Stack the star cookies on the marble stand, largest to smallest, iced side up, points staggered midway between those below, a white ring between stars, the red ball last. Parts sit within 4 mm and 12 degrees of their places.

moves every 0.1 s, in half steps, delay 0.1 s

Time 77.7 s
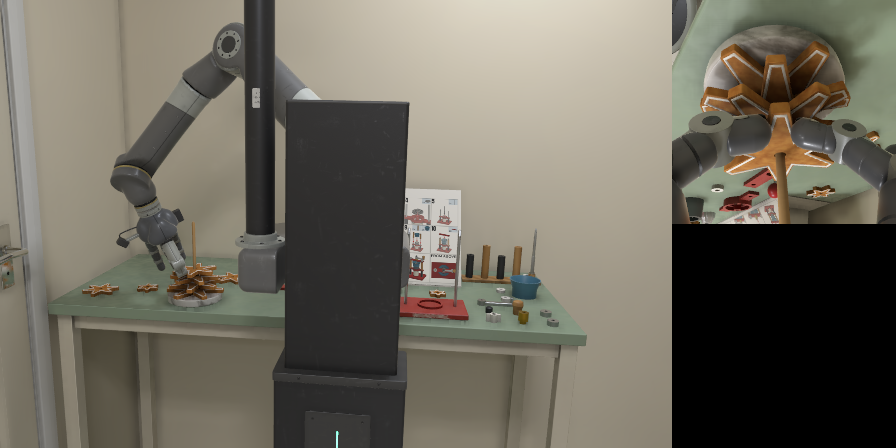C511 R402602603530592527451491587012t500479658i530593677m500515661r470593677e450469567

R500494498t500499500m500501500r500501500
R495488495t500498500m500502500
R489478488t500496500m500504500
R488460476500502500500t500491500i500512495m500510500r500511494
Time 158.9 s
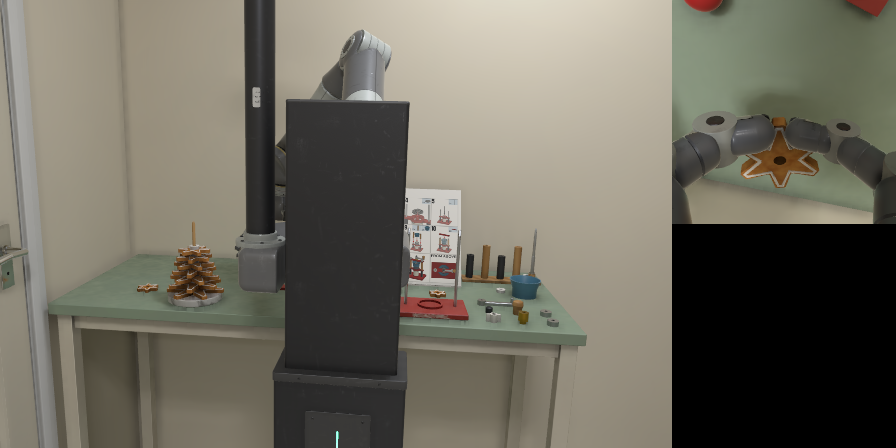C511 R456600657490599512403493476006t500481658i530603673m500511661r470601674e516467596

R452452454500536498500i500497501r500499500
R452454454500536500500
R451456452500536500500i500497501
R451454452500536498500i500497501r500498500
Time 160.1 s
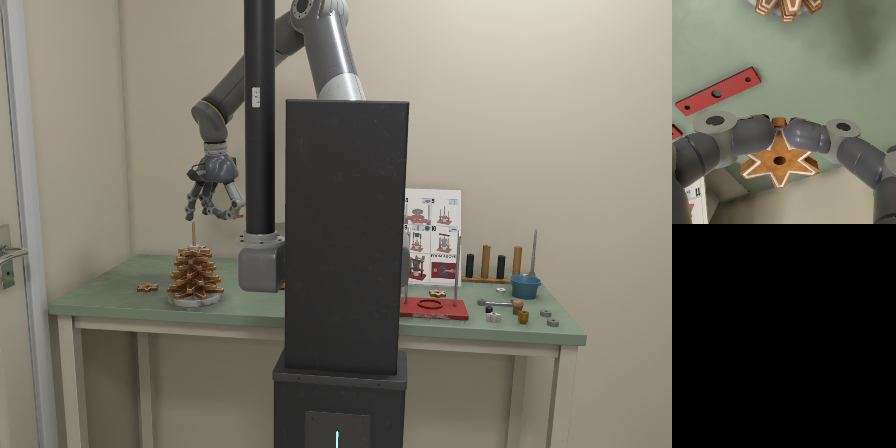C511 R424570625505599514419496559006t500481658i530595676m500511661r470594676e490448570

R451474444498538499500
R449482443498536499500
R449494445498534499500
R453502450500530500500
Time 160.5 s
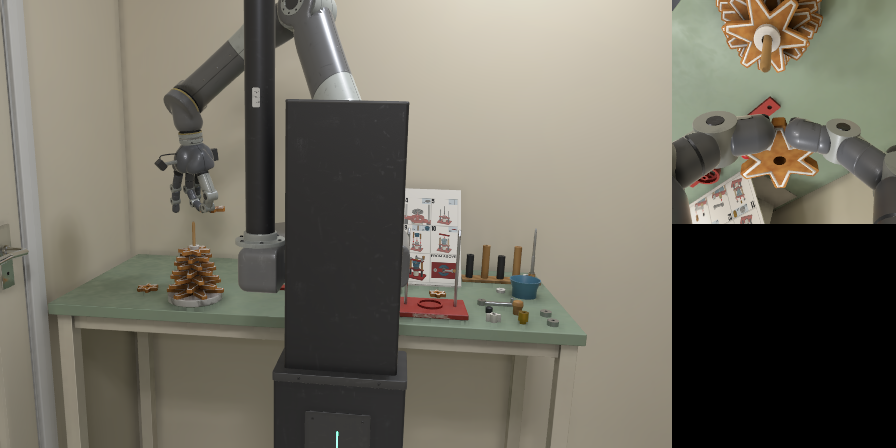C511 R413564613510599511439497579006t500481658i530595676m500511661r470594676e484448565

R464508462500518500500
R475510475
R489506488
hold
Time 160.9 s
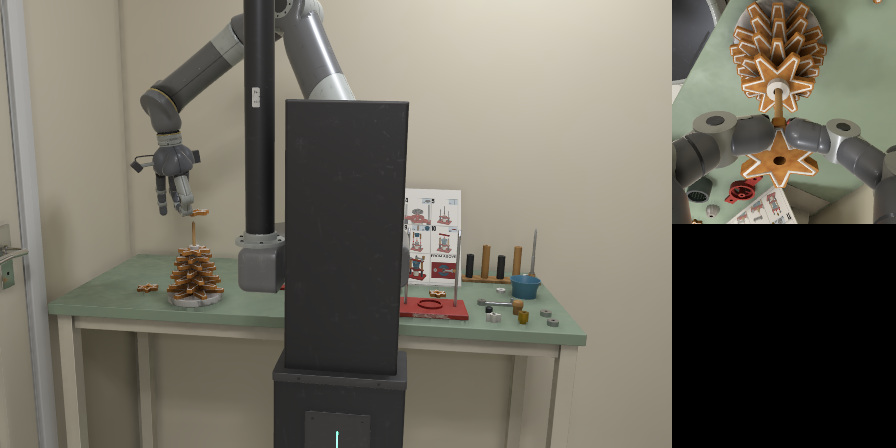C511 R405565604512599510452497588006t500481658i530595676m500511661r470594676e477450565

hold
hold
R500508500501500504500
R500516500502502508500
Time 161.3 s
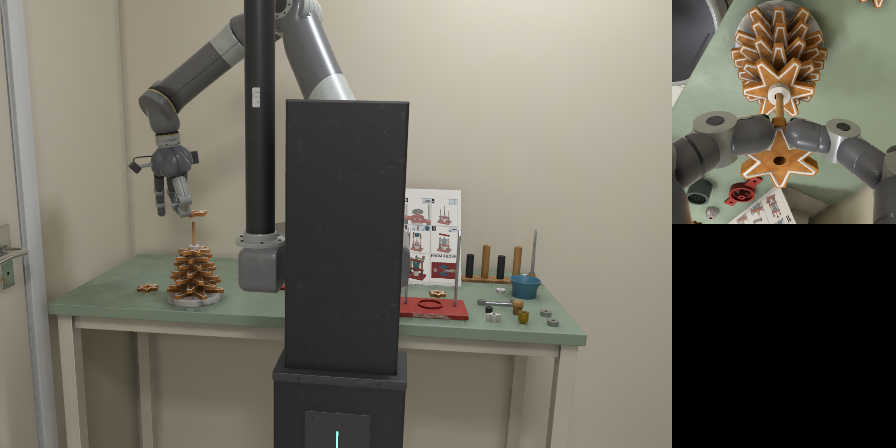C511 R404566604511599510451497587006t500481658i530595676m500511661r470594676e477450565

R502520500e506504507
R500520500e499508511
R500520500e494506510
R500522500e494506508
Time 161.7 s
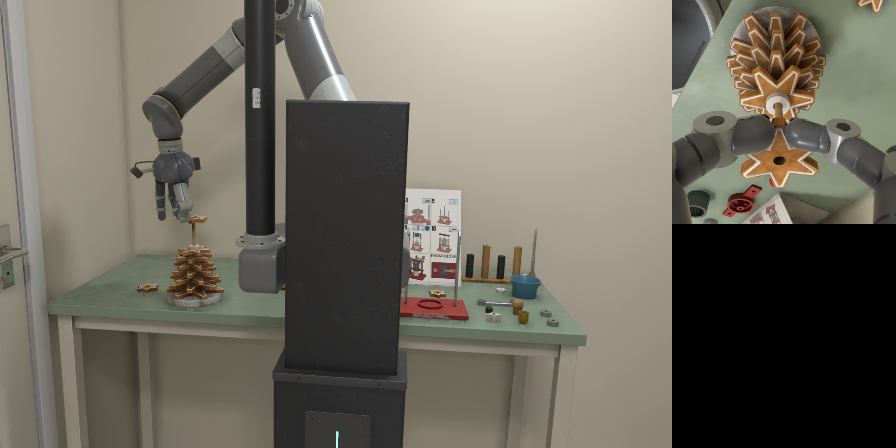C511 R404570604508599510452495588006t500481658i530595676m500511661r470594676e478451566

R500524500e492508508
R500528500e492510508
R500530500e490510511
R500530500e490510511
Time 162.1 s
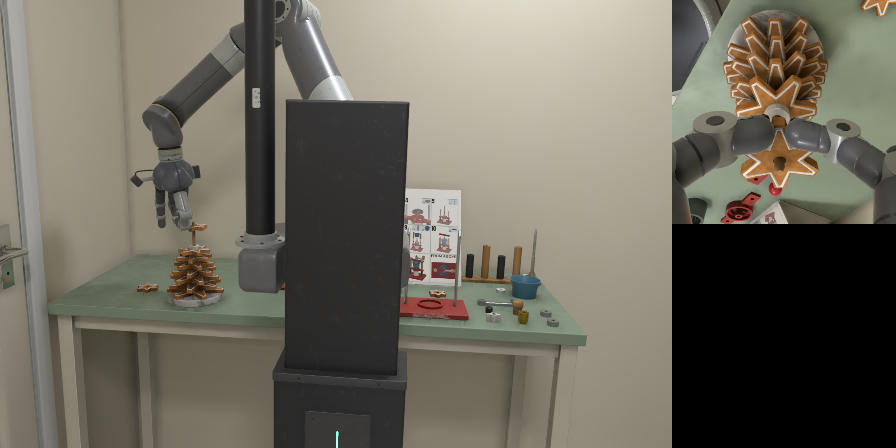C511 R404575604508599510452495588006t500481658i530595676m500511661r470594676e476452568

R500530500e490510511
R502530500e490510511
R502526500e492508508
R500520500e493508506
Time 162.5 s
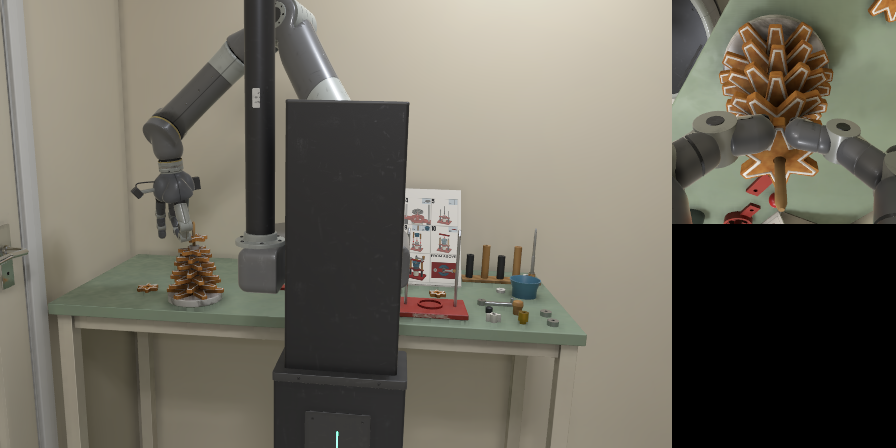C511 R404582604508599510452495588006t500481658i530595676m500511661r470594676e474455571

R500512500e497506503
Re498500500
hold
hold
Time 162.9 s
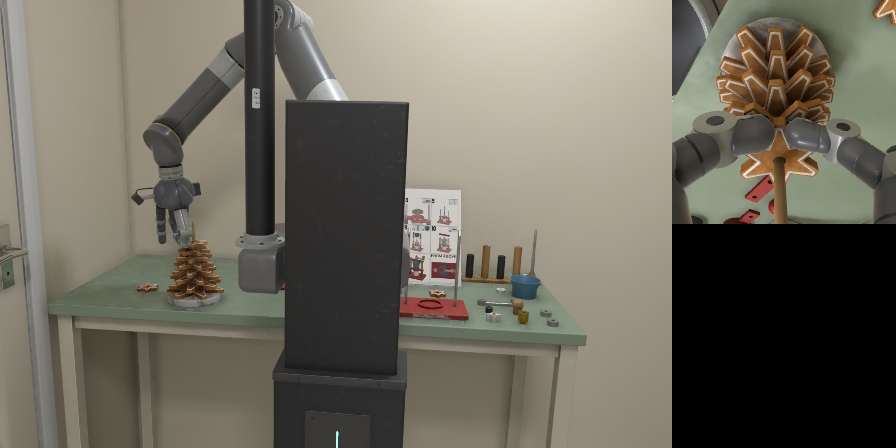C511 R404585604508599510452495588006t500481658i530595676m500511661r470594676e473456571

Rt500508495m500487492
R500494500t500503499m500495498
R500482498t500499500m500501500
R498470499502502500500t500498500m500502500
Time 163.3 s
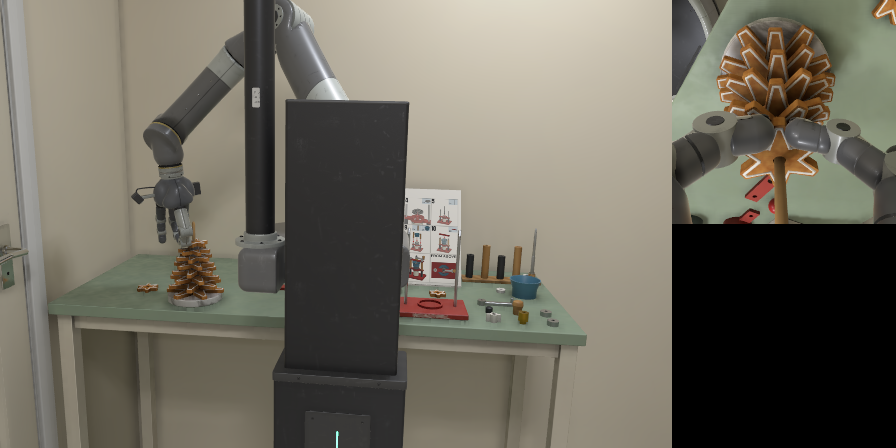C511 R404584604508599510452495588006t500481658i530595676m500511661r470594676e473456571

R504450501502512500500t500496500m500504500
R514432507500522500500t500492500i500510495m500510500r500510495
R539432515500532500500t500485501i500519489m500517500r500517491
R562440526500540500500t500489500i500520488r500517490
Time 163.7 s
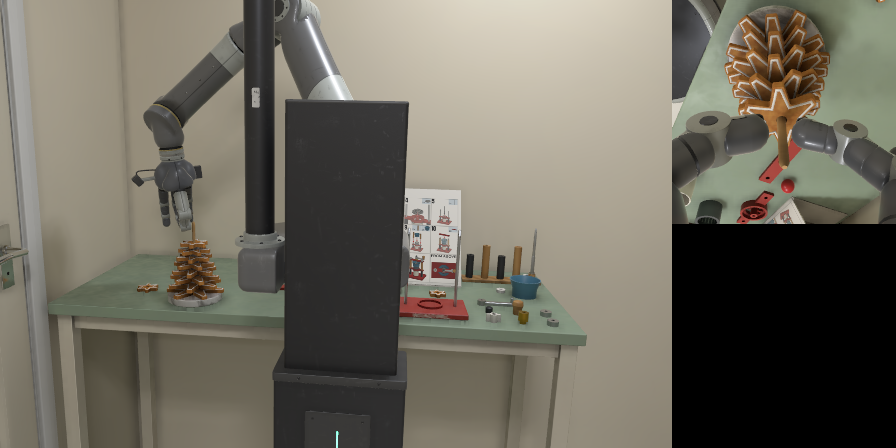C511 R406572605509599510463494593018t500476658i530600674m500518661r470600674e476452567

R580456530498544500500i500518488r500516489
R592470531500546500500t500498500i500511492m500504499r500513490
R598480531500546500500t500500499i500507494r500510493
R602488528500546500500r500506495
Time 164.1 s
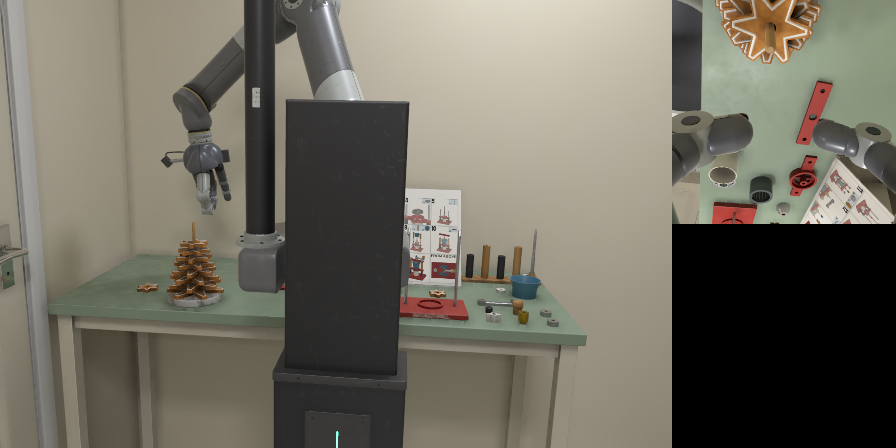C511 R425563611511599507497493600039t500467658i530622660m500530660r470619661e486445560

R603494526500546500500i500505496r500503497
R603498524500546500500
R604502521500548500500i500504496r500503497
R603506518501546498500i500501499r500503497
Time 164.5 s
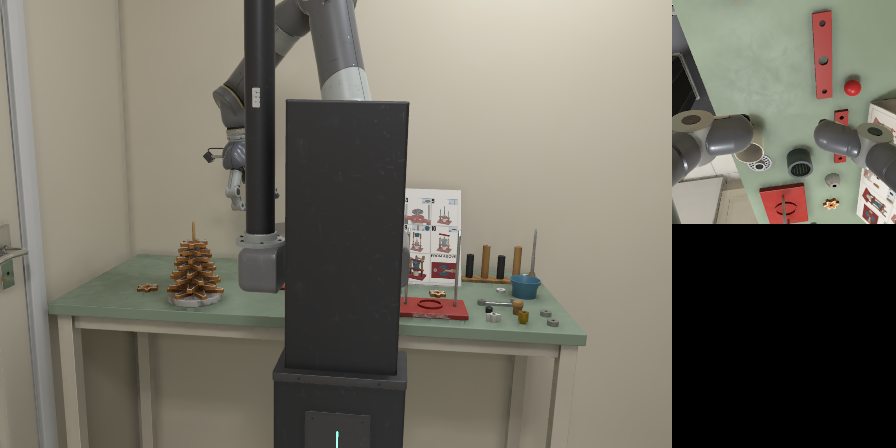C511 R448562617512599503532493594039t500468657i530624657m500530660r470620661e495441554

R603508516501546498500r500503497
R603508516500546500500
R605510515500546500500r500503497
R604512513501546498500r500503497
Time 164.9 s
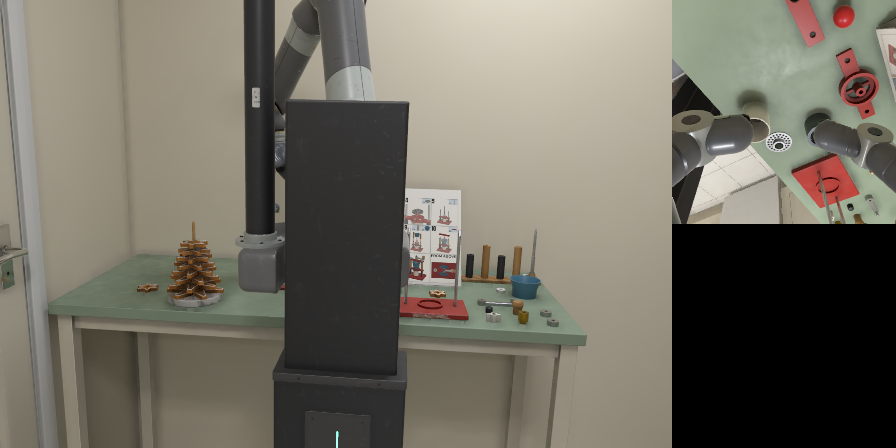C511 R471564620512599499564493577039t500468657i530625657m500530660r470618663e501439550

R603512509501546498500
R603514509501546498500
R605516509501546498500
R603518507502546500500r500506495
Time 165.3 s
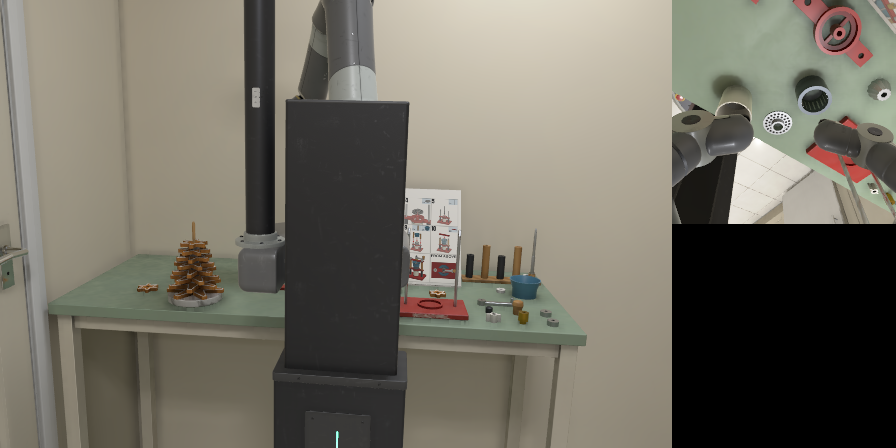C511 R494567622512599495587492549039t500468657i530625657m500530660r470616665e506438550

R603518507502546500500
R604520505500546498500
R604522505500546498500r500505496
R602522505501544498500r500505496
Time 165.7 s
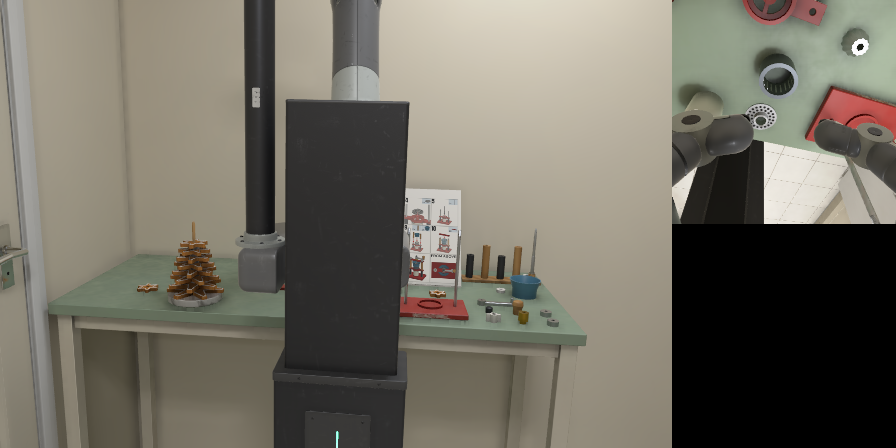C511 R517572624509599491599492515039t500468657i530625657m500530660r470618663e510439553

R602522505501546498500r500505496
R602524503501546498500r500504496
R602528503501546498500e535516534
R602528503501546498500r500503497
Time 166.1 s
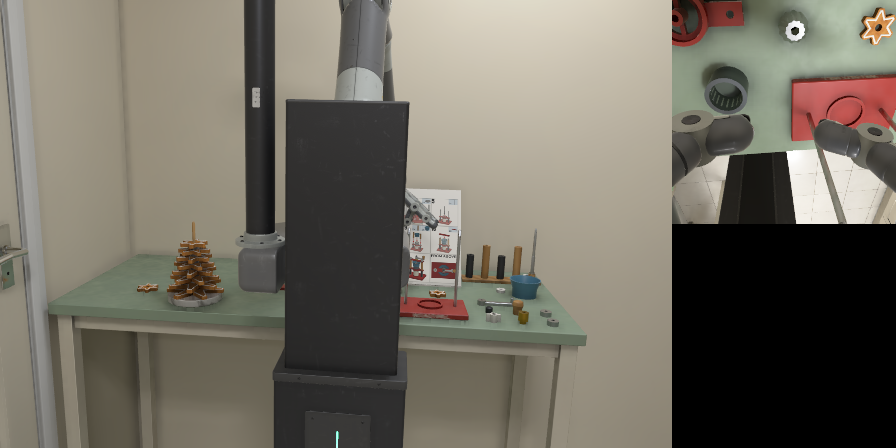C511 R540577625507599489597491479039t500468657i530625657m500530660r470622659e515442560

R602530503501546498500
R600530504501546498500r500505496
R600532506501544498500
R600534506501546498500r500502498
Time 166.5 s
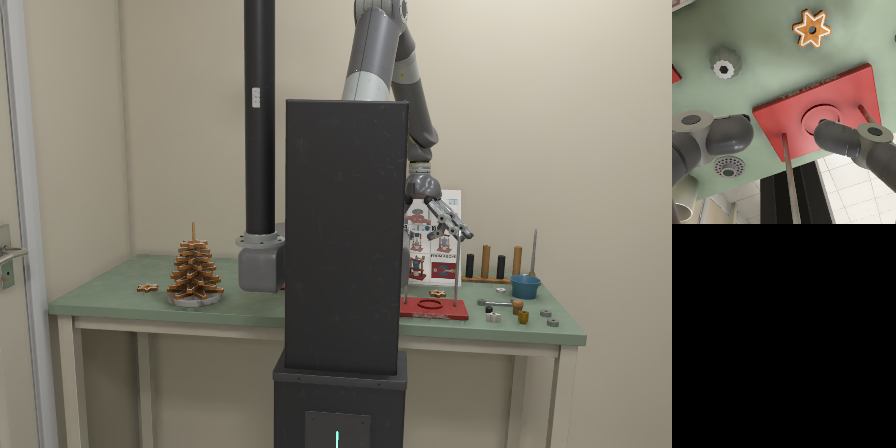C511 R562584625503599487583490446039t500468657i530625657m500530660r470624658e524447570

R598538506500546498500
R597540507500546498500
R597542509501546498500
R596544511501546498500
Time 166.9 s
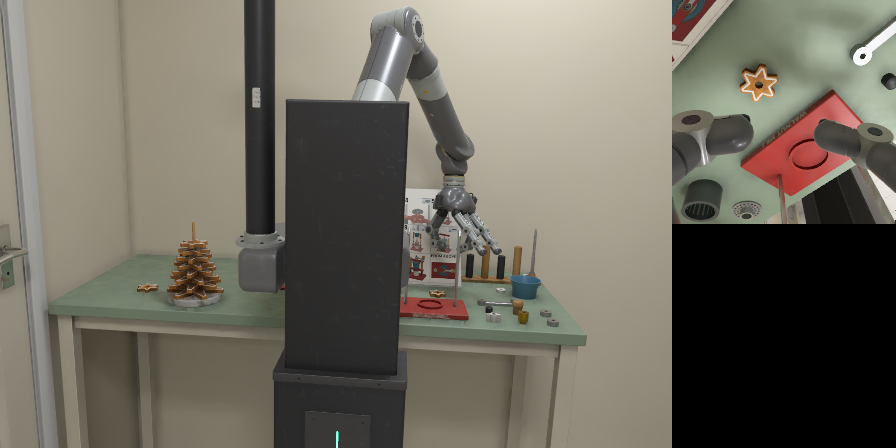C511 R584592627499599486559489420039t500468657i530625657m500530660r470625657e534456581

R592548514501546498500
R591550517501544498500
R587554519501544498500e560572533
R581556521501544498500e559576529
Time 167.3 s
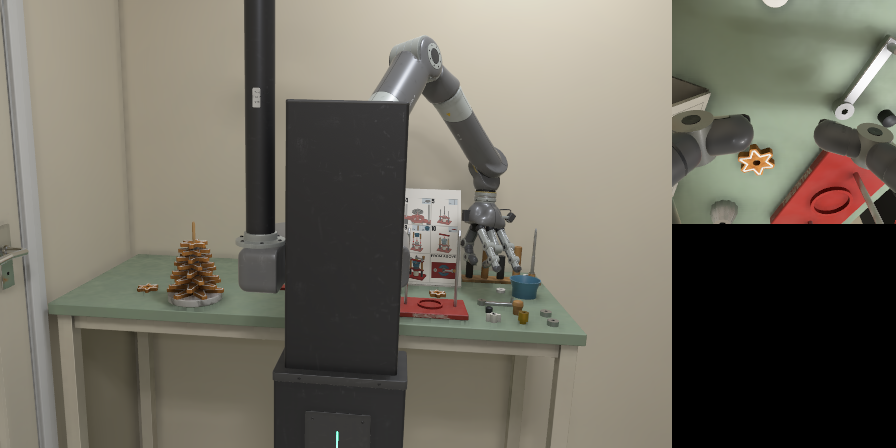C511 R605603630495599486527488404039t500468657i530625657m500530660r470625657e546471591

R567554522500540498500e548574525
R551550522501532498500
R533540518501518498500
R521528509
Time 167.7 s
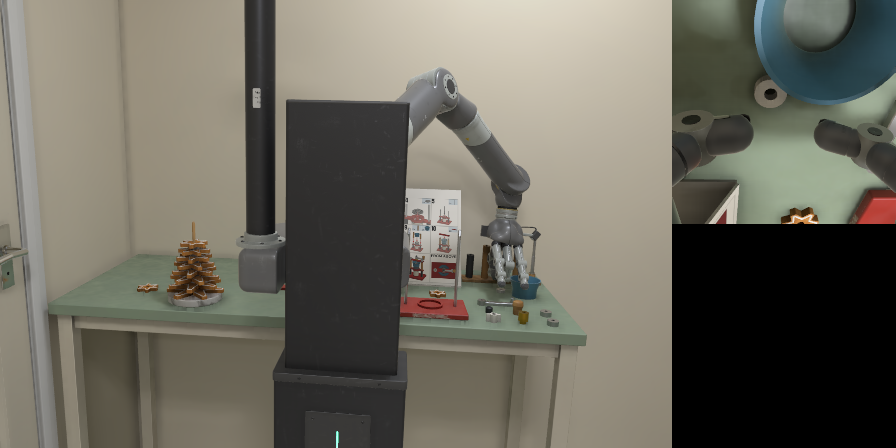C511 R619615635492599487499487401039t500468657i530625657m500530660r470625657e558488597

R508514506
R501504504
hold
hold
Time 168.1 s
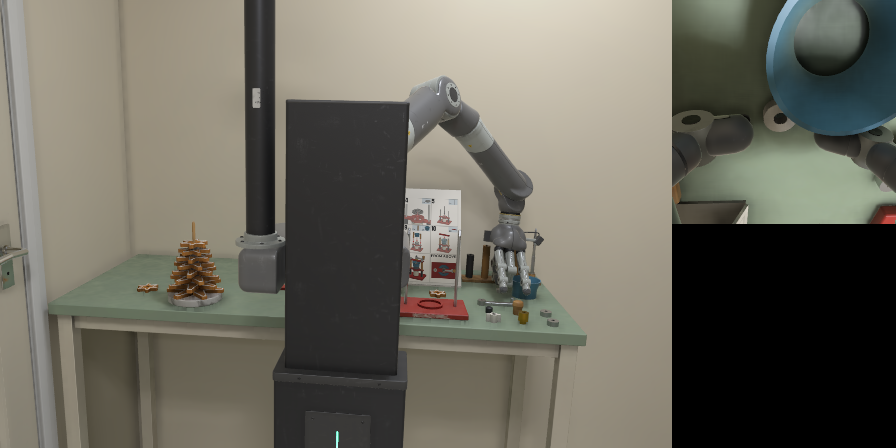C511 R621618636492599488498488401039t500468657i530625657m500530660r470625657e560492598

R500506498t500509500m500492500
R500514498t500512500m500488500
R500516498t500511500m500488500
R500512500t500508500m500490500
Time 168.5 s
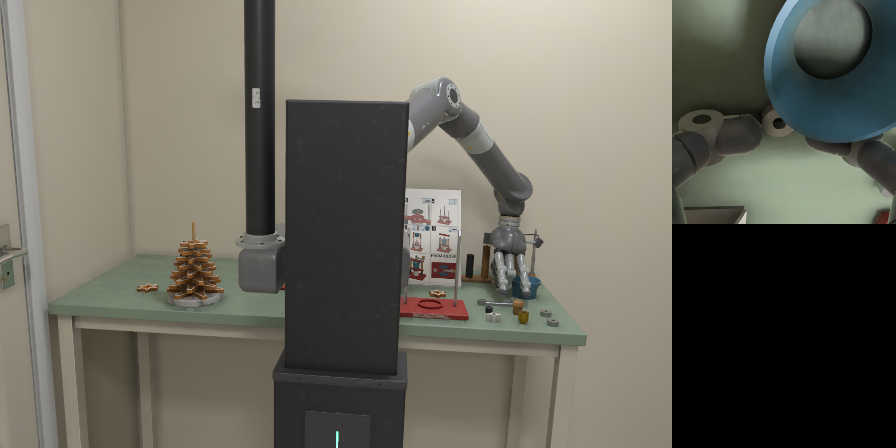C511 R620620636493599488499488401023t500476658i530625657m500522660r470625657e560493598

Rt500507500m500495500
Rt500495500i500499501m500498499
Rt500496498i500496504m500495496r500495504
Ri500493506r500493506
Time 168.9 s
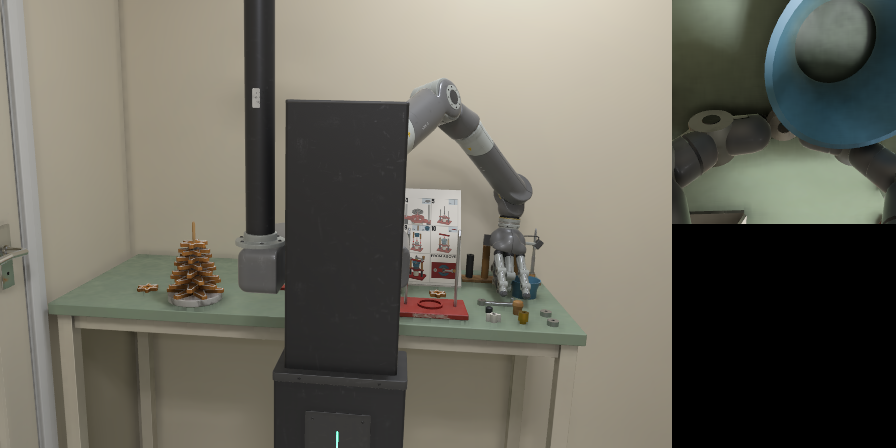C511 R621621636493599488499488401017t500478658i530624657m500519660r470624657e560494598

Rt500502499i500493506m500494499r500493506
Rt500504499i500493506r500492506
R498494500i500492506m500495499r500492506
R496480499t500505499i500493505m500493498r500492506
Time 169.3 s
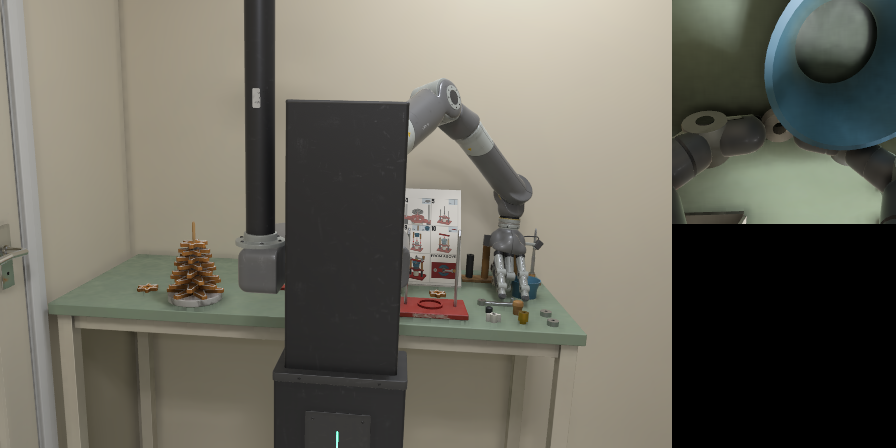C511 R620621636493599488499488401017t500476657i530616664m500516660r470615665e560494598

R487464497500496500500i500494504m500492497r500492505
R473450492500490500500i500494504r500492505
R454442489500480500500t500505498i500493504m500492496r500493504
R433440488500470500500r500493504
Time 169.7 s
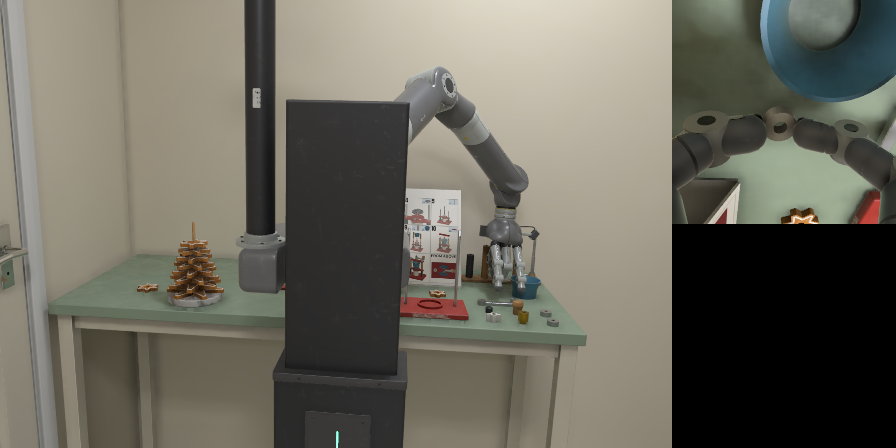C511 R616612635494599488504488401016t500476658i530608670m500516661r470605671e557487597

R413446491500466500500i500495503
R403454493498464500500i500495503r500496502
R400460494498464500500
R398466497498464500500i500498501r500497501e444446473
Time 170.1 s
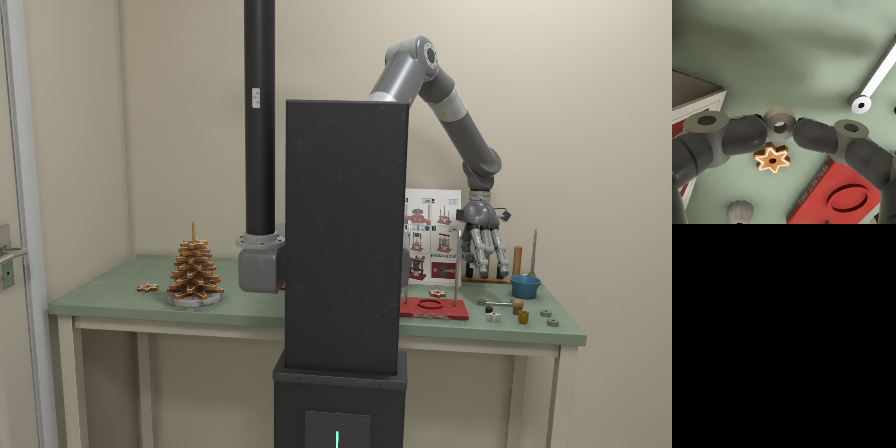C511 R597601633497599487530489405016t500477658i530601674m500516661r470599675e544470592

R397470499498464500500e448452472
R397474499498462500500r500497501e448458472
R395476499498462500500
R395474499498464500500i500499500r500498501
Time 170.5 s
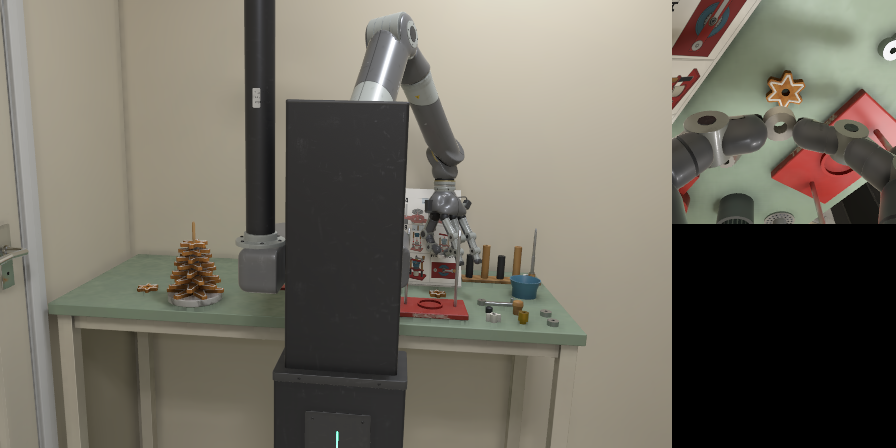C511 R574594632502599487556488418016t500477658i530600675m500516661r470596676e531459585

R395474499499464502500
R396476497499464502500i500498501
R396478495498464500500i500497501
R396478495500464500500
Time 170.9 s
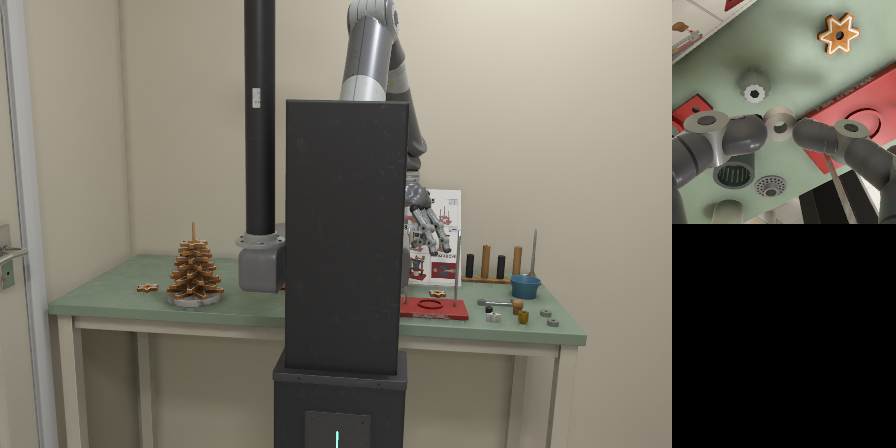C511 R551589632505599488577488437016t500477658i530598675m500516661r470594677e520451577

R395476493500464500500
R397476491498464500500i500498500
R397476491498464500500
R396478489499464502500
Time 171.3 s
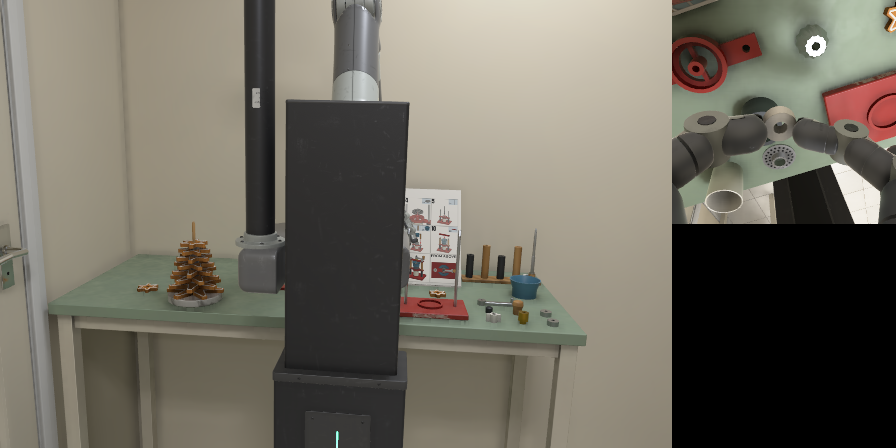C511 R528584630509599490591488461016t500477658i530594676m500516661r470594677e511446569

R398476486499464502500
R397476484500464500500
R397476484500464500500
R397476482499464502500
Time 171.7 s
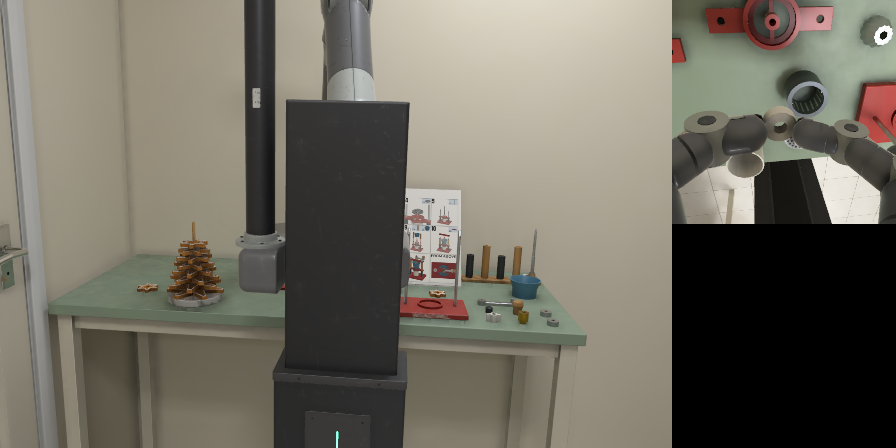C511 R505578627512599493599488488016t500477658i530594676m500516661r470594677e505442562

R399478482499464502500
R398478480500464500500
R398478478500464500500
R398478478499462502500
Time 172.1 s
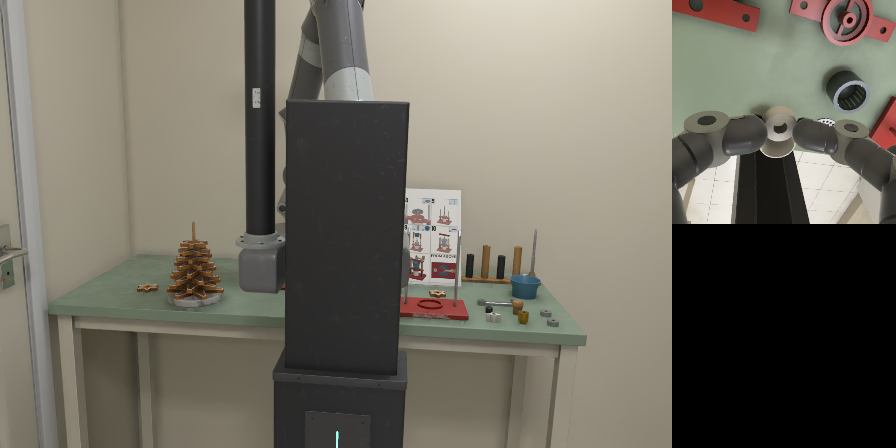C511 R482573623513599496598488516016t500477658i530594676m500516661r470594677e500441556

R400478478499462502500
R399478476498464500500
R397480476500464500500
R397484476500464502500
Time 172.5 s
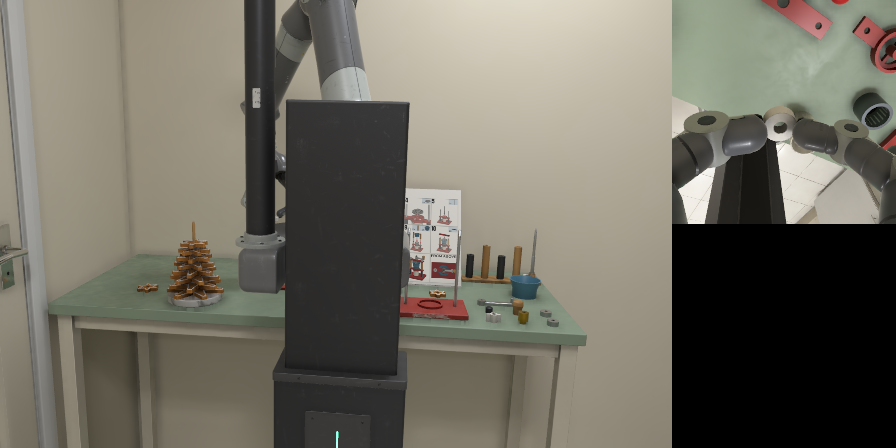C511 R459568618514599499589488544016t500477658i530594676m500516661r470594677e496441554

R399484476500464502500
R399486474498464500500
R397490476498464500500e472512519
R398492478500464502500
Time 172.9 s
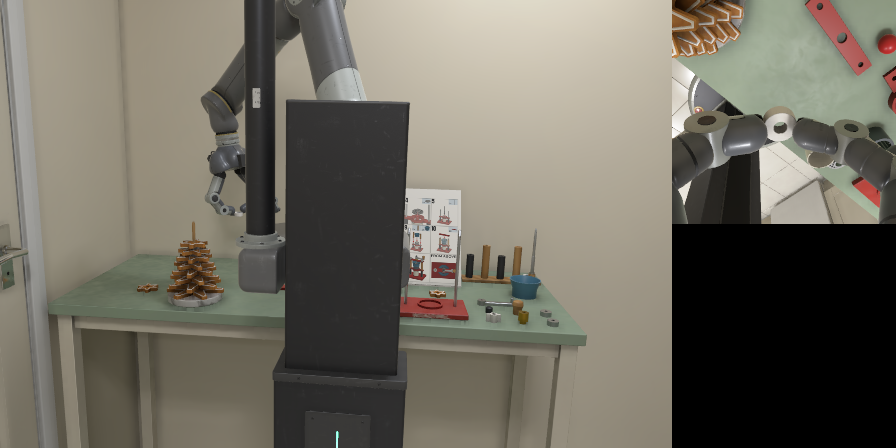C511 R436565612514599503573488567016t500477658i530594676m500516661r470594677e489442555

R409496481500468502500
R421498482500472502500
R437500489500480500500m500492495
R455502493
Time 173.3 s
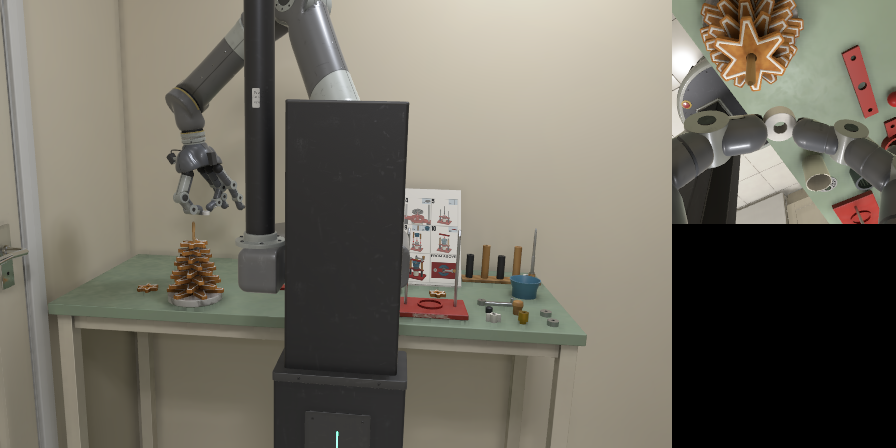C511 R417564608512599506556488582016t500477658i530594676m500516661r470594677e482446559

R474502496
R491500498
R500500500
R502500500499500502500
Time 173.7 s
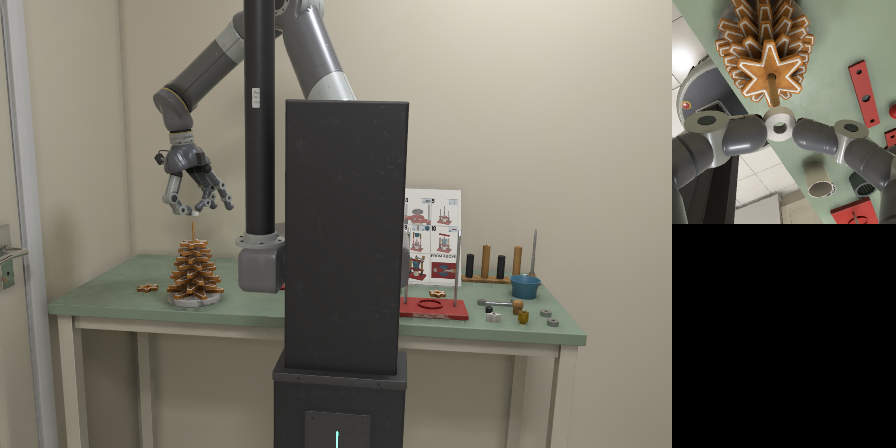C511 R412564608513599506554488583016t500477658i530594676m500516660r470594677e478448560

hold
hold
R498508500504500499500
R496516501505500497500
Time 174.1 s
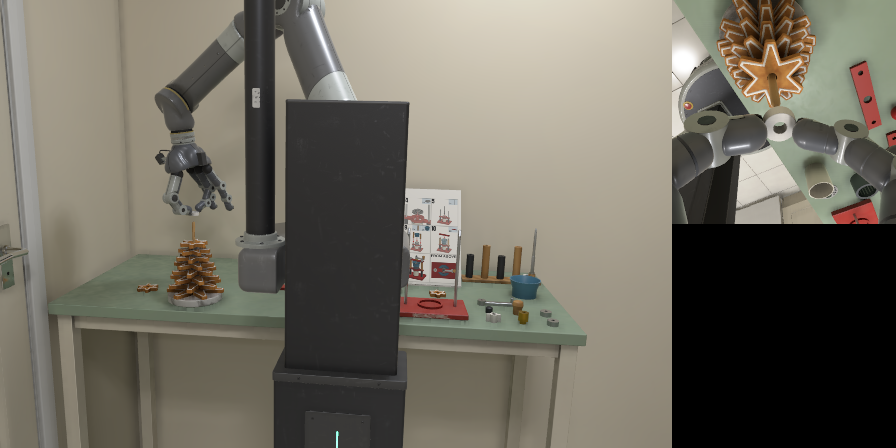C511 R412565608512599506554488583016t500477658i530594676m500516660r470594677e479448560

R496518499
R498516500
R502516500500500500500t500504499
R502520500
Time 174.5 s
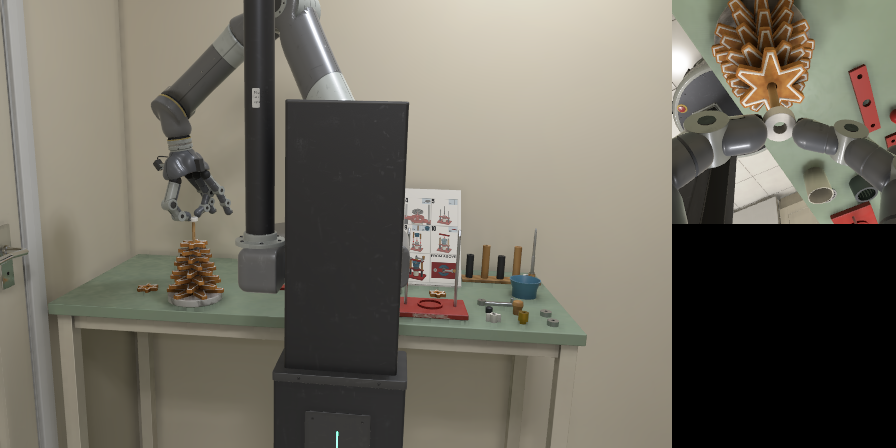C511 R411569608513599508554486583016t500477658i530594676m500516660r470594677e476449561

R500528500
R500534500
R502538500
R502540500
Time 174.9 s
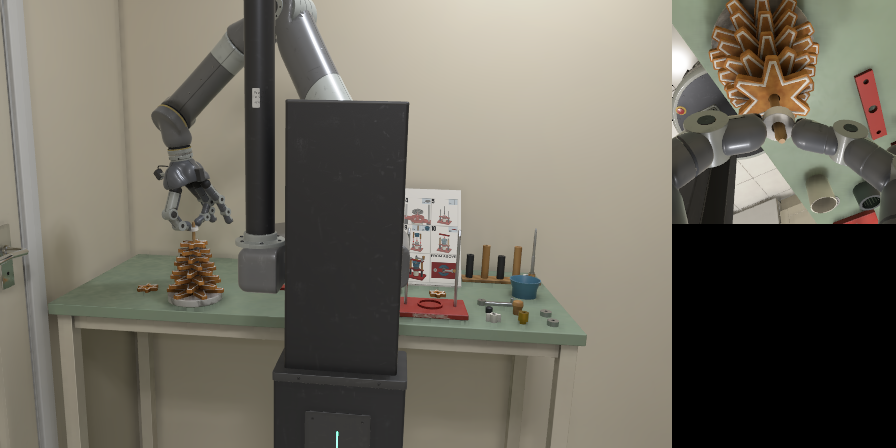C511 R411575608513599508554486583016t500476659i530594676m500515660r470594677e474451563

R500534500
R500524500t500505497m500493497
hold
R500504500
